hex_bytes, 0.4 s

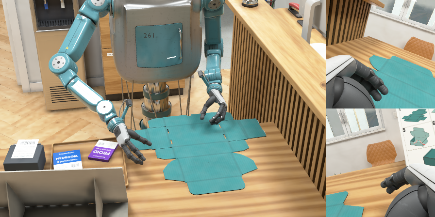R -78 1047 1430, 81 54 -22, -19 -11 -98, 96, tips 15 -12 123, 21 106 124, 4 106 125. L 164 1059 1660, -56 51 -66, -75 4 66, 31, tips 15 -22 124, 21 -68 126, 4 -68 125. Base. Camera 1913, -1 52 85, 100 1 0

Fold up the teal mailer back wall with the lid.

7CC8F389691397184600080080080080080080080080080082DBC08D4760A467D6D2E8027C680180085D80180084F801800800800
